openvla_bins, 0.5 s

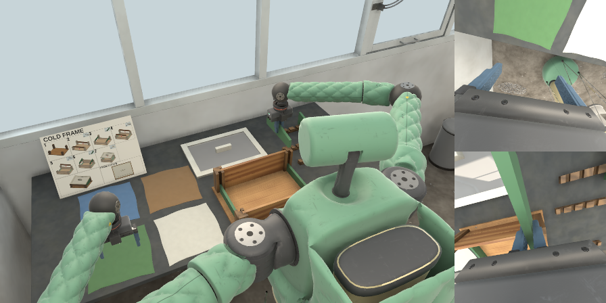R 248 -106 1733, 3 77 64, 92 -27 28, 12. L -359 324 1199, 3 77 63, 92 -27 28, 110. Base. Camera 1235, -3 -77 -63

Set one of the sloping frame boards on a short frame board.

75 171 78 128 128 128 0 128 128 128 128 128 128 255 128 128 128
